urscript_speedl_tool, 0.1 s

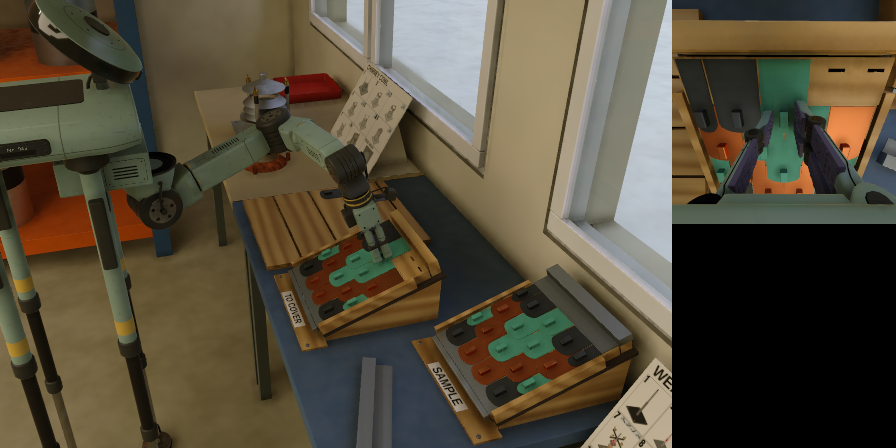R 97 823 1293, 32 94 10, 29 0 -96, 26. Base. Camera 942, 0 50 86, 100 0 0

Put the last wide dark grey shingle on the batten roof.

speedl(in_tool([0.001, -0.001, -0.032, 0.00, 0.00, 0.00]), a=5)
rq_move(199)
set_base([0.000, 0.000, 0.00])
